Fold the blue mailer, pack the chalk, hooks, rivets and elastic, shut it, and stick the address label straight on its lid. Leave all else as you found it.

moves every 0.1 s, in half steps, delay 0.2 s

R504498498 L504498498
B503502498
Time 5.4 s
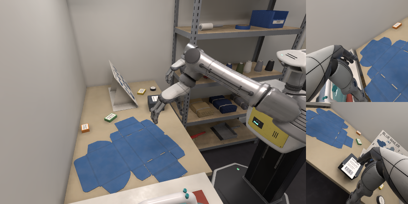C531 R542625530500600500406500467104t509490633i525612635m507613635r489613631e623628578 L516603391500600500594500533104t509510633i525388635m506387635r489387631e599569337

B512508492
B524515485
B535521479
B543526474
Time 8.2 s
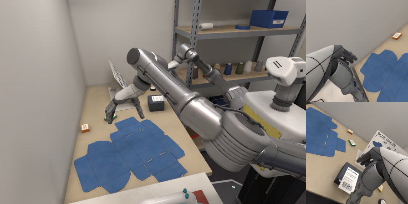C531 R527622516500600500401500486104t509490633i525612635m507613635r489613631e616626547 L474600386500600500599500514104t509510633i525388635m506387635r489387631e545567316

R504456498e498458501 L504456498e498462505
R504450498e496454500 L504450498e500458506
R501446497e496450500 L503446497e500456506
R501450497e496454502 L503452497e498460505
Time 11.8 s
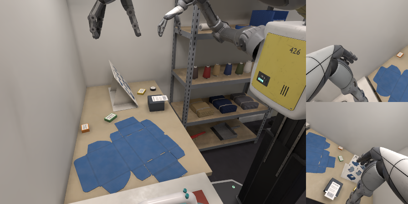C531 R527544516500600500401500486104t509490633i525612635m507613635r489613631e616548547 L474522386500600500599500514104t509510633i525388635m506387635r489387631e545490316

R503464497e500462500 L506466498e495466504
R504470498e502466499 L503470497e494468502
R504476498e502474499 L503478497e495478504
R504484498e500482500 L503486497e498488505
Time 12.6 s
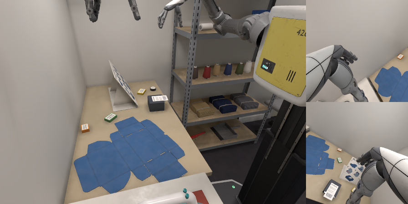C531 R527533516500600500401500486104t509490633i525612635m507613635r489613631e616537547 L474512386500600500599500514104t509510633i525388635m506387635r489387631e545477316

hold
R504496498
L504498498
L502502506504500500500
L500506515509502501500
L498512522515502500500e493512503
L498518531522502502500e493514499
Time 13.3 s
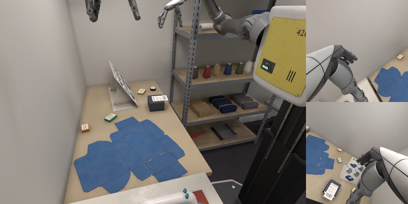C531 R527533516500600500401500486104t509490633i525612635m507613635r489613631e616536547 L474512387500600501599500514104t509510633i525388635m506387635r489387631e545478316

L497520540527504502500e490520497
L499522550534504499500e488524498
L501524560540502499500e486530497
L501524566549500497500e485536495
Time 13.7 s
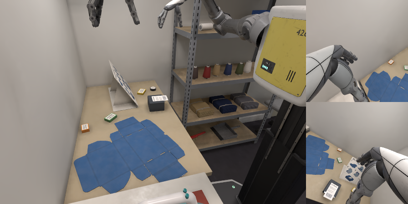C531 R527533516500600500401500486104t509490633i525612635m507613635r489613631e616536547 L472516395500599516599498512104t509510633i525388635m506387635r489387631e543481315

L504520572554500495500e484542493
L509514574561498490500e484544493
L511506573567496485500e485546491
L512498571573494483500e485550491
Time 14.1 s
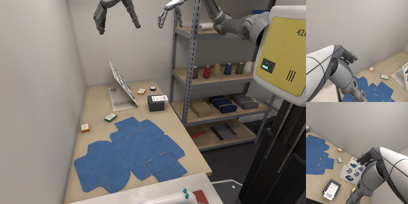C531 R527533516500600500401500486104t509490633i525612635m507613635r489613631e616536547 L472521411503588548599492509104t509510633i525388635m506387635r489387631e541487314

L509486563578492479500e485554491
L506478552582488473500e485558491
L500472537587484469500e487564488
L493466520590482465500e488570487
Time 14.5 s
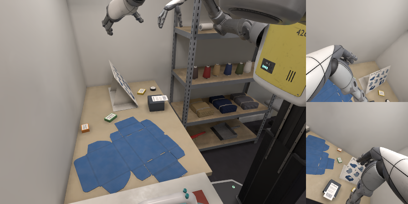C531 R527533516500600500401500486104t509490633i525612635m507613635r489613631e616536547 L474519429509551586597475504104t509510633i525388635m506387635r489387631e538496311

L487470499594480459500e491572489
L479486480597478447500e494582492
L476516467604476432500e491598499
L480556461610478416500e493610505
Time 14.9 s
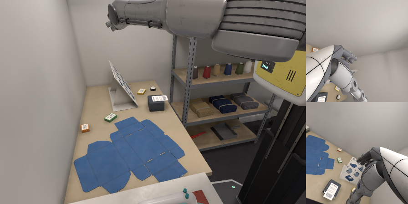C531 R527533516500600500401500486104t509490633i525612635m507613635r489613631e616536547 L472510435502486599586450491104t509510633i525388635m506387635r489387631e536509308

L487596458608482406500e499614507
L497616456608484406500e505612511
L498630449608482406500e512616513
L496632437608478406500e517606510
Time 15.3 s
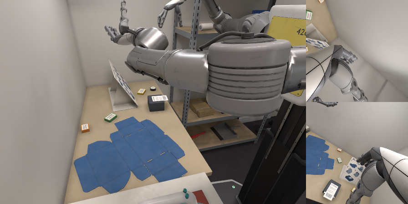C531 R527533516500600500401500486104t509490633i525612635m507613635r489613631e616536547 L464519426459432560550428453104t509510633i525388635m506387635r489387631e535529308

L495634424611470407500e521590504
L495638414612462409500e522580502
L500646409611454411500e525572498
L514650412604446416500e525564498
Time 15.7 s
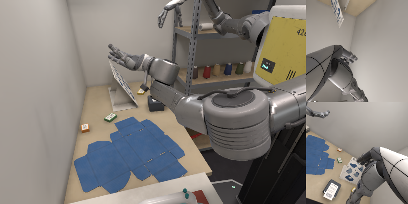C531 R527533516500600500401500486104t509490633i525612635m507613635r489613631e616536547 L460549410409458497520463409104t509510633i525388635m506387635r489387631e539551308

L532652420596440422500e527560498
L552648431585436428500e527556498
L567638442575434435500e528552499
L580626452565434441500e528548499
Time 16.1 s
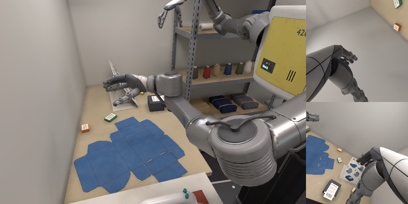C531 R527533516500600500401500486104t509490633i525612635m507613635r489613631e616536547 L461581391413528460545512411104t509510633i525388635m506387635r489387631e545565306

L587614460554434448500e526544500
L588600466543436452500e524538501
L586584473533442459500e522534502
L584570478526446463500e520530502
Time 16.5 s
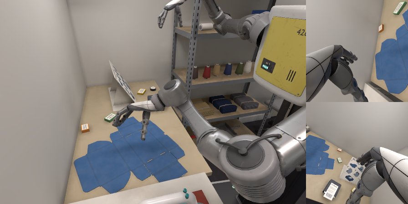C531 R527533516500600500401500486104t509490633i525612635m507613635r489613631e616536547 L481616378468587462591516461104t509510633i525388635m506387635r489387631e552576305

L579556481519452466500e519526503
L569544485512460471500e514520503
L557534487508466477500e512516504
L546524492506474482500e510514504
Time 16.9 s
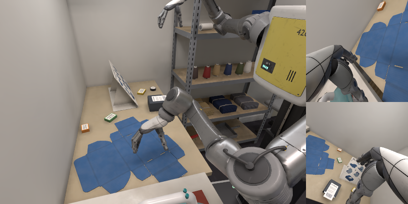C531 R527533516500600500401500486104t509490633i525612635m507613635r489613631e616536547 L500633374507597476600493502104t509510633i525388635m506387635r489387631e557583304

L536516494504482488500e506510504
L524510495501488491500e502506504
L511502495500494496500e500502504
Le499498503
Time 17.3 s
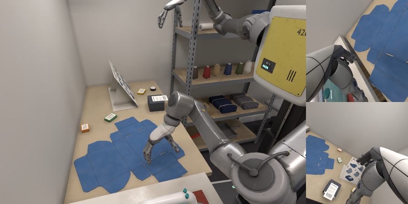C531 R527533516500600500401500486104t509490633i525612635m507613635r489613631e616536547 L511639372524596485596479521104t509510633i525388635m506387635r489387631e560587304

L504498498
hold
hold
hold
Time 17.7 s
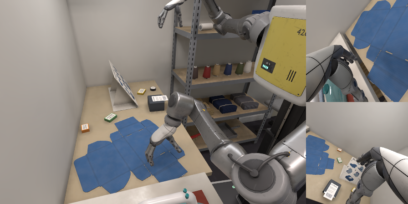C531 R527533516500600500401500486104t509490633i525612635m507613635r489613631e616536547 L512640372526595485594477524104t509510633i525388635m506387635r489387631e560587304

hold
L503498497
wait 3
R502498499
R497504508498504501500
R488516522492512501500e495526498
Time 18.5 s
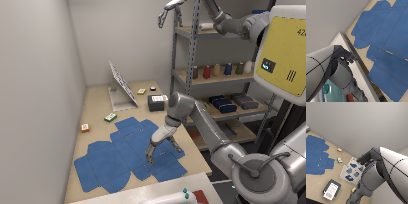C531 R527533516500600500401500486104t509490633i525612635m507613635r489613631e616536547 L513640372526595485594477524104t509510633i525388635m506387635r489387631e560587303

R479532539487518499500e490544496
R467550552482526499500e484556492
R456572561480532498500e475568486
R446600563478536494500e463586478 L502498499
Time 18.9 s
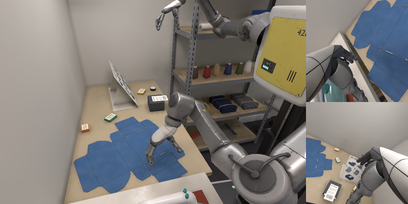C531 R523539523500600492400500496104t509490633i525612635m507613635r489613631e615541547 L513640372526595485595478524104t509510633i525388635m506387635r489387631e560587303

R437628556476538488500e450596468
R426656537476538484500e439602458
R417678508481536480500e425604444
R411692472488530475500e413604430
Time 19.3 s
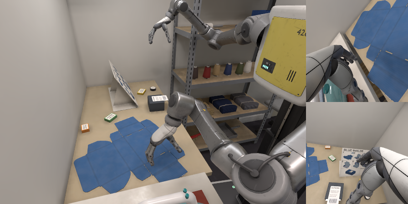C531 R510563535503596473403510523104t509490633i525612635m506613635r489613631e608559542 L513639372526595485595478524104t509510633i525388635m506387635r489387631e560587303

R405696433493524473500e400596415
R403692395501518471500e393586401
R407672363510510472500e388570390
R412646339518504475500e386554380
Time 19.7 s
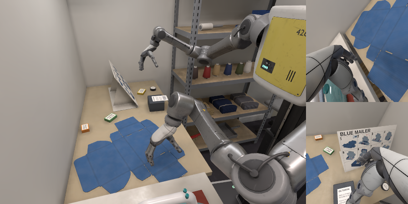C531 R490606527516590460415533540104t509490633i525612635m506613635r489613631e589580528 L513640372526595485595478524104t509510633i525388635m506387635r489387631e560587303

R418616326527496480500e390536374
R425584323533490486500
R433552331536488492500
R441526345536486498500
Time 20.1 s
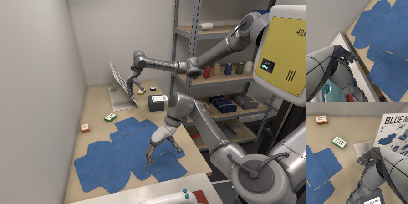C531 R471636493534590473422543546104t509490633i525612635m506613635r489613631e565592502 L513640372526595485594477524104t509510633i525388635m506387635r489387631e560587303

R450506363535484505500
R461494384530484509500
R469488409525488509500
R480486435518492508500
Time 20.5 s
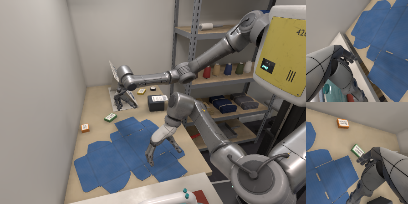C531 R458642462537593501418532547104t509490633i525612635m506613635r489613631e547592478 L513640372526595485594477524104t509510633i525388635m506387635r489387631e560587304

R489488461511494506500
R498494484
hold
hold
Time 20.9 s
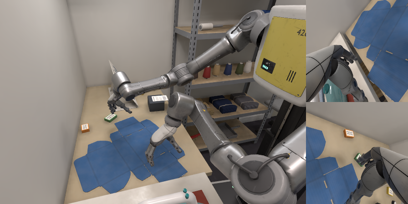C531 R454640451532594514414522546104t509490633i525612635m506613635r489613631e542590467 L513640372526595485594477524104t509510633i525388635m506387635r489387631e560587304

hold
R502496499
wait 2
R504494498
hold
